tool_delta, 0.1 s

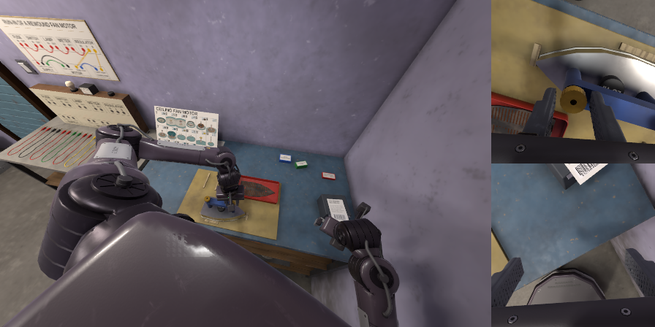R 306 602 170, 20 94 28, 81 0 -59, 110. L -62 698 329, 0 100 0, -100 0 -4, 36. Head 36 51. Camera 839, 0 78 63, 100 0 0

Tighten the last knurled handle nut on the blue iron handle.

R500500500 L500500500500499496464 E500500
